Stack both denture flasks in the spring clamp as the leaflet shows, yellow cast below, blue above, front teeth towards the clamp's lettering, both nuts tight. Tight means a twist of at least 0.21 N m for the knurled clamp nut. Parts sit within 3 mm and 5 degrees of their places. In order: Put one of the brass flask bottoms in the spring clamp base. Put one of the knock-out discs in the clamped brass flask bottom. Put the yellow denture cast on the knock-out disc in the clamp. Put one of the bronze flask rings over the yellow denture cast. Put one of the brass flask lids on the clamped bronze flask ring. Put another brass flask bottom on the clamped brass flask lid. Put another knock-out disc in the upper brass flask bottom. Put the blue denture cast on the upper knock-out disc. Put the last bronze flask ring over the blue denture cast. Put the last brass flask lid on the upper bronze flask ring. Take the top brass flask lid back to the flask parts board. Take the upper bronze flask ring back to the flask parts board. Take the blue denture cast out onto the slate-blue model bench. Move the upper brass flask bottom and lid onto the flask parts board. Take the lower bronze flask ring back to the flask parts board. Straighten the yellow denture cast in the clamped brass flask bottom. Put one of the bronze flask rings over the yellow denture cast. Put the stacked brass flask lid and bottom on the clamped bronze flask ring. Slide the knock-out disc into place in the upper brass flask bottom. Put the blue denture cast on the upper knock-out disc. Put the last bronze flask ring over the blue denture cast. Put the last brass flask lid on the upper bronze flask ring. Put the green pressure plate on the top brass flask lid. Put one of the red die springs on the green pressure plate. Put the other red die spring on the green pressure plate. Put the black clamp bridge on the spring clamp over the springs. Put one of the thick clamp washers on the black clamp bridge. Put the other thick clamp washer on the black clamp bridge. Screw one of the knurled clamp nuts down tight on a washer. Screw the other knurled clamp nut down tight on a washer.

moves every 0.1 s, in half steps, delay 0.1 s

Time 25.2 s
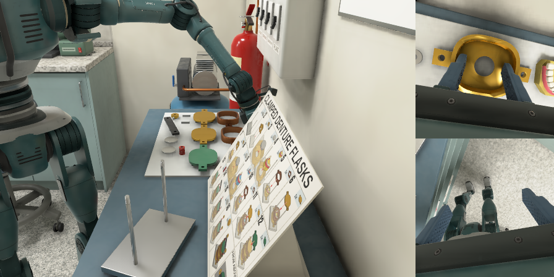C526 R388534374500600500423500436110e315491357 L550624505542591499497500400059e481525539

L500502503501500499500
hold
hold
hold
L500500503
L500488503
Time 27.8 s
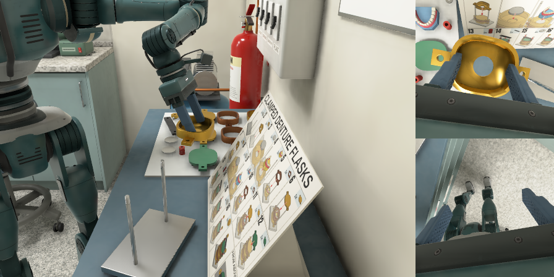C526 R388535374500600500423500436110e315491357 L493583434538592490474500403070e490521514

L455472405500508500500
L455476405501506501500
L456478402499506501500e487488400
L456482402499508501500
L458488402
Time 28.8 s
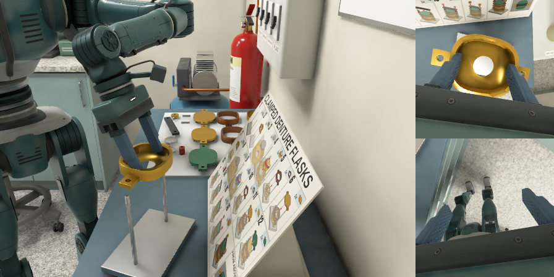C526 R388535374500600500423500436110e315491357 L473579386535593488466501406070e481521463

L500500500
hold
hold
hold
L500496500
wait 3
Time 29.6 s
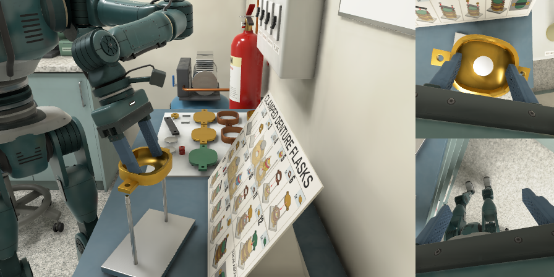C526 R388535374500600500423500436110e315491357 L473580385535593488466500406070e481522462

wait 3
L499498493497502500500
L499500487496502498500
hold
L499498499
L499500501
L499504501
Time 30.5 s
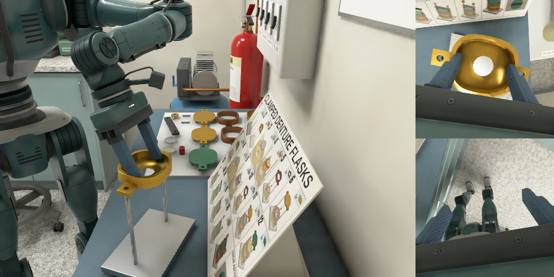C526 R388535374500600500423500436110e315491357 L473581384536592486465499406070e480522461

L500506500
L500506500
L499506501
L499506501
L500510500
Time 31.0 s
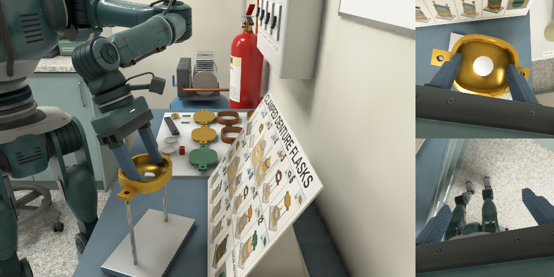C526 R388535374500600500423500436110e315491357 L473583384536592486465499406070e480523461

L501514499
L501516499
L500514500
L501510501
hold
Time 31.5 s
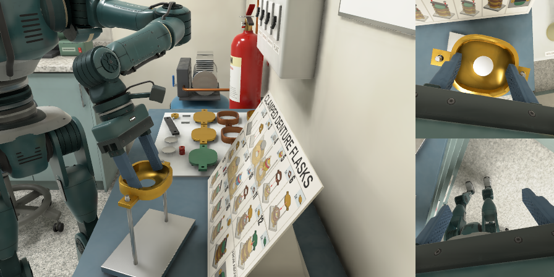C526 R388534374500600500423500436110e315491357 L472587384536592486465499406070e480525461

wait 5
L501504501
L501500501
L501494501
L501490501
hold
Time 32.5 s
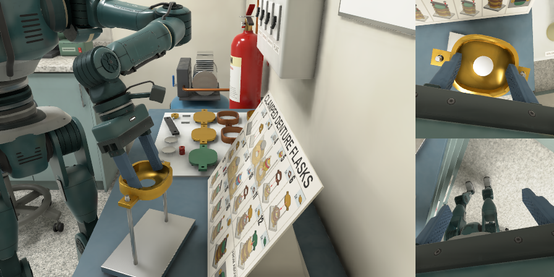C526 R388535374500600500423500436110e315491357 L473587384536592486465499406070e480525461

hold
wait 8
L500496500
L500498500499500499500
L500506500
L500512500
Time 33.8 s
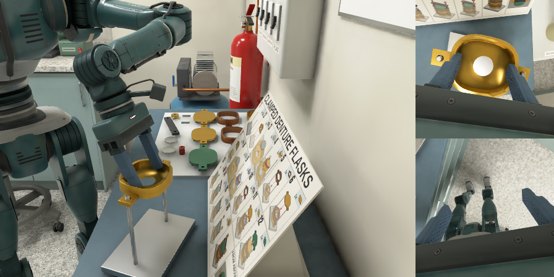C526 R388534374500600500423500436110e315491357 L473586384536592485465499406070e480525461

L501508499
L501500499
hold
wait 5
L500510500497500491500
L500526500496498487500
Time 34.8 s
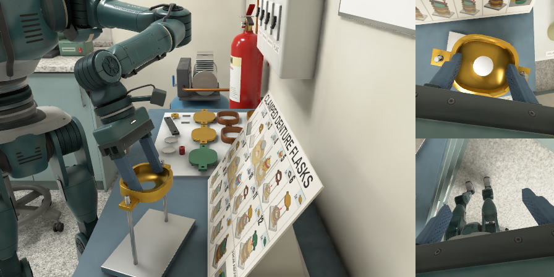C526 R388534374500600500423500436110e315491357 L473588384536592486465499406070e480526461

L500544500497498491500
L500556500
L500562500
L500562500e492524497
L501560499
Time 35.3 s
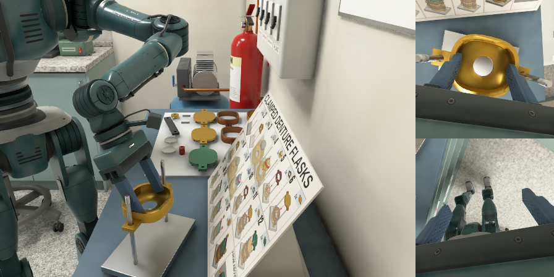C526 R388534374500600500423500436110e315491357 L472601384541590484465500406070e478533460

L501560499
L501562499
L501558499
L501536499
L501514499
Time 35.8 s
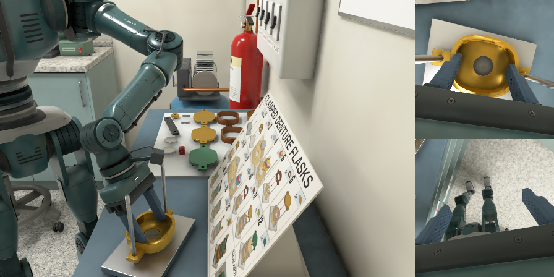C526 R388534374500600500423500436110e315491357 L472619384541590484465500406070e474541458

L501506499
L501504499
hold
hold
L501502499499498499500
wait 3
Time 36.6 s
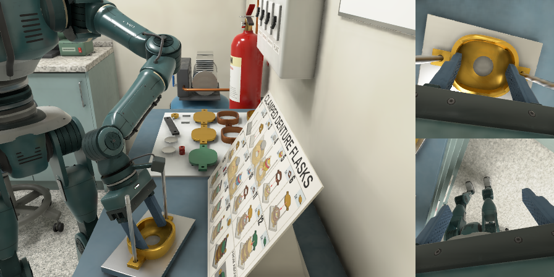C526 R388534374500600500423500436110e315491357 L472622384541590484464499407070e473543458

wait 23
L501500499499498499490
hold
hold
hold
L497500503
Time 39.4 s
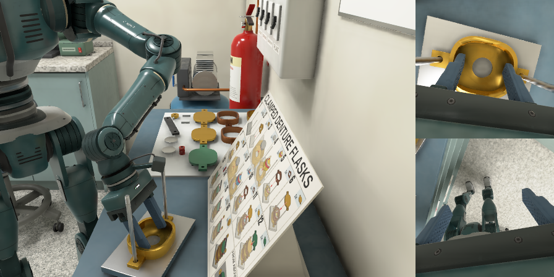C526 R388534374500600500423500436110e315491357 L473622384542589484465499406060e473543458

L497488503
L496474504
L478466523503500503500
L460464548504500507500
L463470575503500509500e536480548
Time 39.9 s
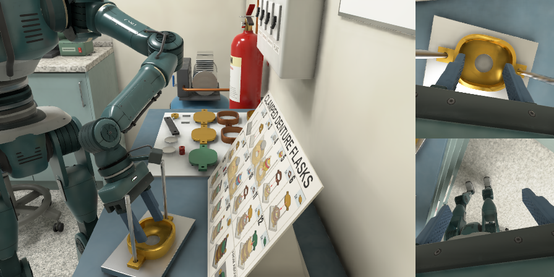C526 R388534374500600500423500436110e315491357 L470617386541590484465499406060e475540459

L476484598504500510500e543482567
L489494609505500512500e542486581
L496498610507500513500
L500502612508500514500
L503504612508500514500
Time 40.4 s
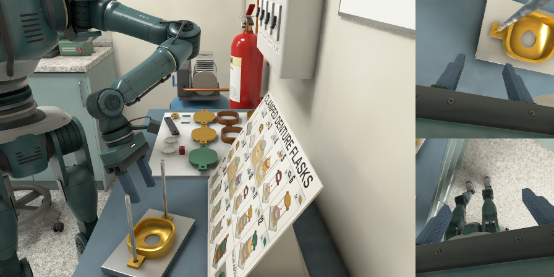C526 R388534374500600500423500436110e315491357 L464612412532594487465499406060e486536478

L506504612506500516500
L507506611506500516500
L507508611506500516500e503476606
L509508609507500513500
L512506607507500513500
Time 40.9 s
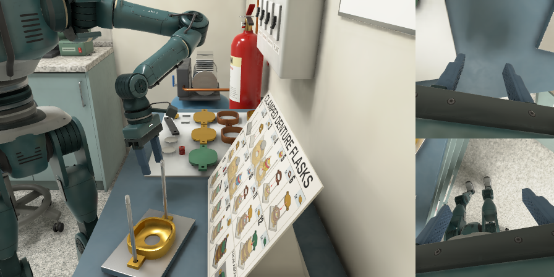C526 R388534374500600500423500436110e315491357 L465613443517598493465499406060e490532508

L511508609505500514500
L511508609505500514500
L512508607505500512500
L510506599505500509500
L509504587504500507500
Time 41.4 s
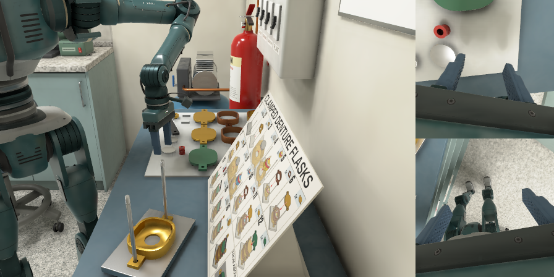C526 R388534374500600500423500436110e315491357 L468615473505600498466499406060e481525539

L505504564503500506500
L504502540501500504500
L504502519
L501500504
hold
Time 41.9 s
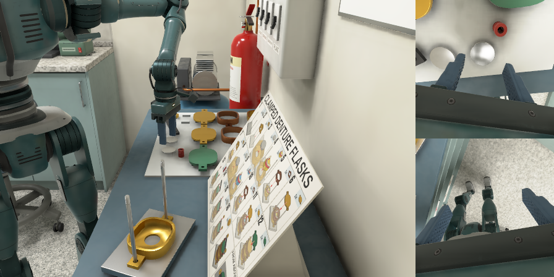C526 R388534374500600500423500436110e315491357 L469616489500600499465499406060e473519552

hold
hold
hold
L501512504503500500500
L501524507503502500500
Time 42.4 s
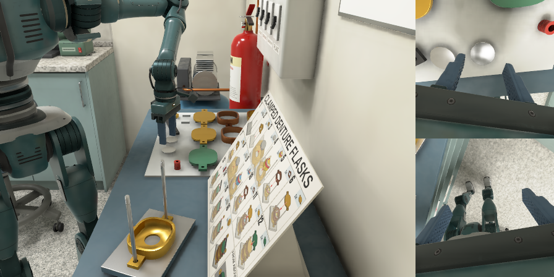C526 R388534374500600500423500436110e315491357 L469616489500600500466500406060e473519552

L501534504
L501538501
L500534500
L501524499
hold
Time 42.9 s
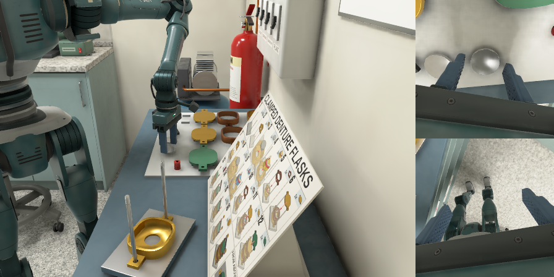C526 R388534374500600500423500436110e315491357 L470625490500600501465501407060e476522547

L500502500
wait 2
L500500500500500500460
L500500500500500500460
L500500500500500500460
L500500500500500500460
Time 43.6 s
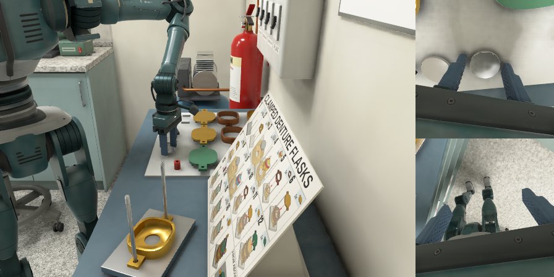C526 R388534374500600500423500436110e315491357 L470626490500600501465501407051e477523547

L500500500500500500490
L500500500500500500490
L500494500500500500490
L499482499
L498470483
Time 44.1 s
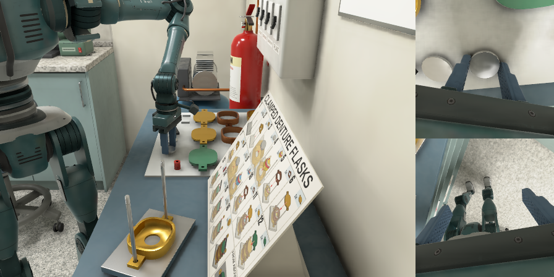C526 R388534374500600500423500436110e315491357 L470625490500600501465501407044e477523547

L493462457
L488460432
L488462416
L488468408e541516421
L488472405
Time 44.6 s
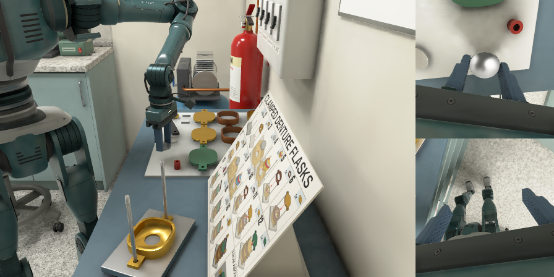C526 R388534374500600500423500436110e315491357 L467615473500600501465501406044e481525540

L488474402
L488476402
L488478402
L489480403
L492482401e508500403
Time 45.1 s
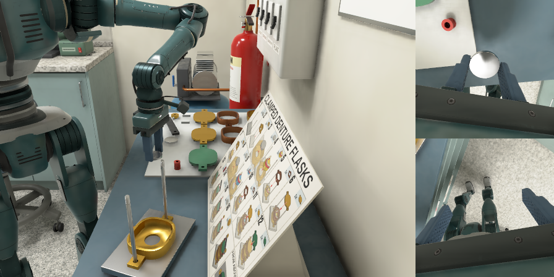C526 R388534374500600500423500436110e315491357 L464609446500600501465501406044e490528514

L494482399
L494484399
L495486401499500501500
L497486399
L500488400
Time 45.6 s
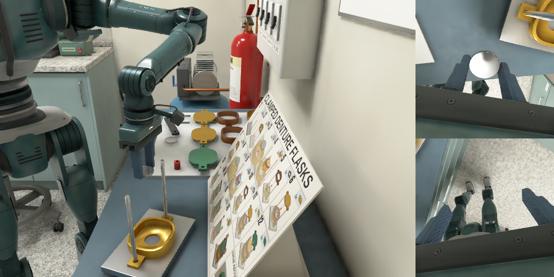C526 R388534374500600500423500436110e315491357 L463604417500600501465501406044e489529487

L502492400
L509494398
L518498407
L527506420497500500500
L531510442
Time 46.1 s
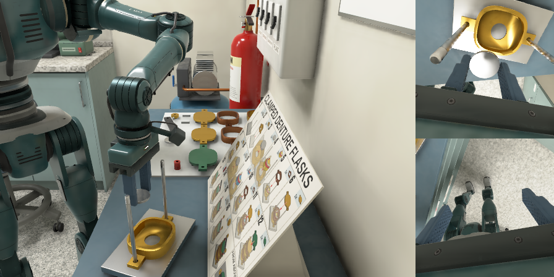C526 R388534374500600500423500436110e315491357 L466603390500600501465501406044e481531464

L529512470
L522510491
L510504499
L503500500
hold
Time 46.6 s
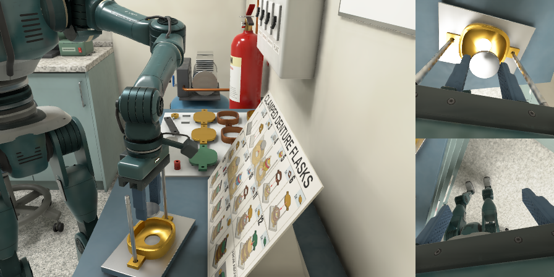C526 R388534374500600500423500436110e315491357 L471605384500600500465500406044e476532457

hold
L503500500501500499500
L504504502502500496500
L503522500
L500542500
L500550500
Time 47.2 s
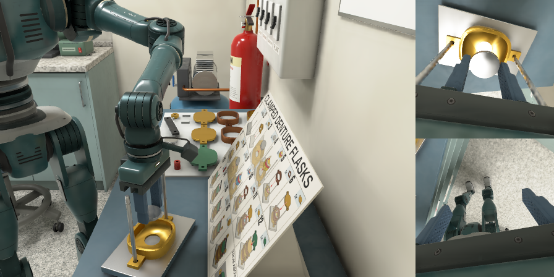C526 R388534374500600500423500436110e315491357 L472609384502600501465501406044e475533457

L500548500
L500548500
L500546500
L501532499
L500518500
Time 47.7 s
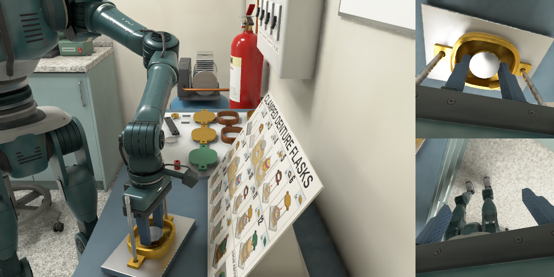C526 R388534374500600500423500436110e315491357 L472622385502600501465501406044e472540455

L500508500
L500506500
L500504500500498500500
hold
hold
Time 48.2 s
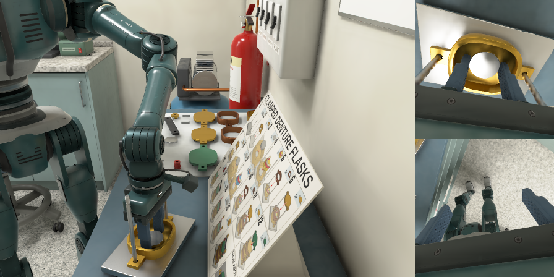C526 R388534374500600500423500436110e315491357 L472624385502600500466501406044e471542455

L500502500501500499510
L500502500501500499506
hold
hold
L500498500
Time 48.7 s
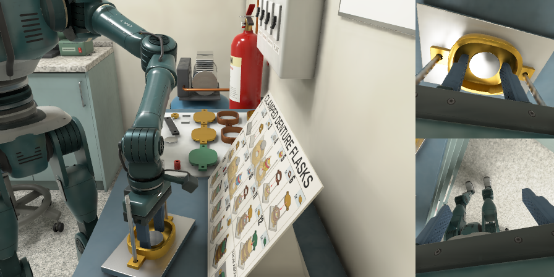C526 R388534374500600500423500436110e315491357 L472624385502600501466502406050e471542454

L500488500
L501472499
L500446500
L500422500
L501406501
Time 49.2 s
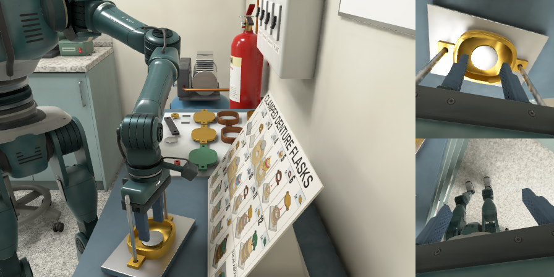C526 R388534374500600500423500436110e315491357 L472615384502600501466502406050e473538455

L500398503e522440512
L498396504
L500400511500500500500
L510420540499498496500
L526444572497496491500
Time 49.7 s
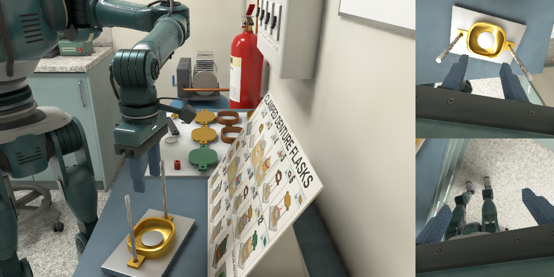C526 R388534374500600500423500436110e315491357 L472587386503600500466501406050e479524459

L536464589497494491500
L540482594497492491500
L546494594498492489500
L549502594498492489500
L552506594496492487500
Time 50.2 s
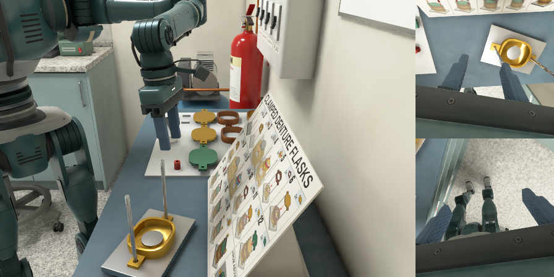C526 R388534374500600500423500436110e315491357 L483580411513599497472501404050e489518484

L553508593498490486500
L555512588498490486500
L556518587498490486500
L560520586498490486500e492500589
L563522583498490486500
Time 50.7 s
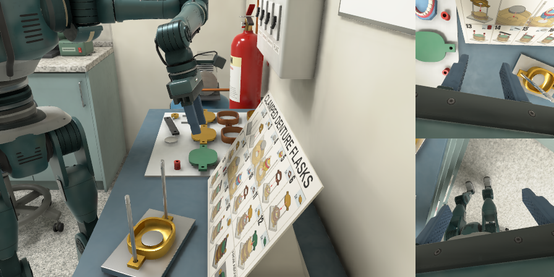C526 R388534374500600500423500436110e315491357 L498584437527596496481501402050e491519511

L563524580498490486500
L566530578498492486500
L569532572498492486500
L572536569498490486500
L575540564499490487500
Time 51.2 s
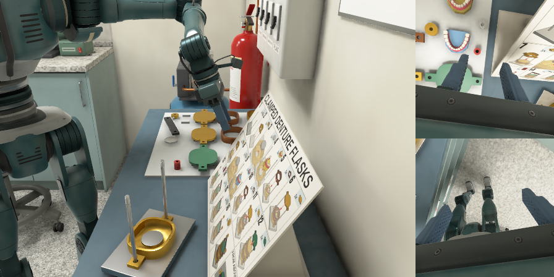C526 R388534374500600500423500436110e315491357 L516591459540592496490500401050e485520531

L577544557499492487500
L582548547498492489500
L582552538498492489500
L577552524499494490500
L569548513500494492500e514508468
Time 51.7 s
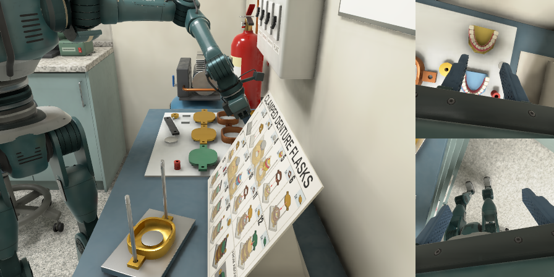C526 R388534374500600500423500436110e315491357 L538605473550587499497500400050e483523536

L549534503500496494500e512504469
L530518497499498496500
L511510498
L503504500
hold
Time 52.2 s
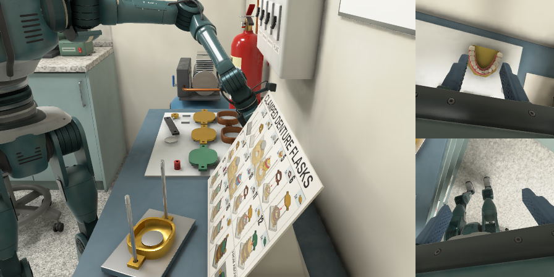C526 R388534374500600500423500436110e315491357 L548612474553585500500500400050e486525529

hold
L503506497500500500526
L509512497500502500500
L511520498
L513524499
L517528501
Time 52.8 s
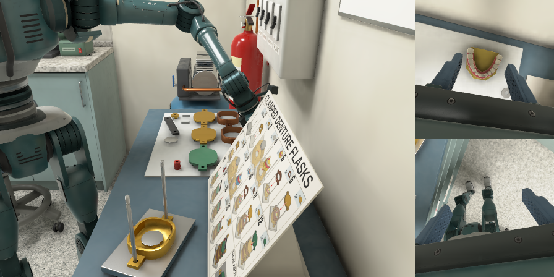C526 R388534374500600500423500436110e315491357 L549614474553585499499500400071e487526527

L518530499
L516528499
L513520499
hold
L501502499
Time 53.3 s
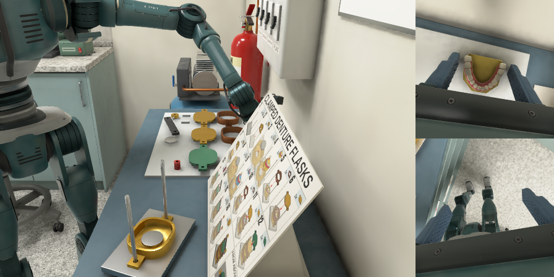C526 R388534374500600500423500436110e315491357 L554621474553585499499500400076e488529522

hold
hold
L500500500500500500460
L500498500500500500460
L500498500500500500460
L500500500500500500460
